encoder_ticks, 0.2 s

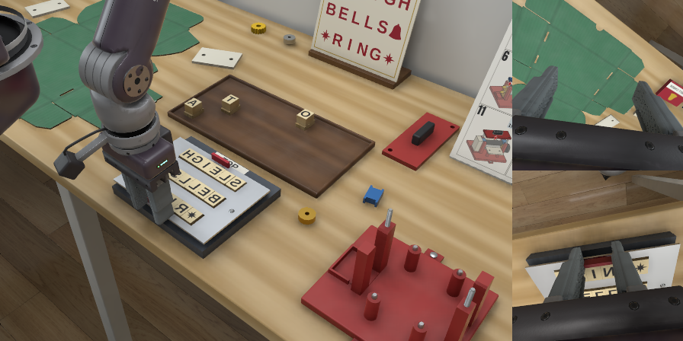R joints 22 49 49 115 1 -38 2, 212 -250 839, 5 -3 -100, 40 92 0, 35. L joints 1 20 36 87 0 37 -1, 459 198 1052, 0 0 -100, 0 100 0, 94. Torso joints 838. Base. Camera -277 -563 1396, 71 23 -66, 30 -95 -1
2293,2611,2609,3361,2054,1618,2067,35,2064,2279,2452,3037,2047,2473,2033,94,838,0,0,2048

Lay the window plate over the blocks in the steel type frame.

2294,2624,2614,3348,2053,1611,2067,0,2064,2279,2452,3037,2047,2473,2032,94,838,0,0,2048
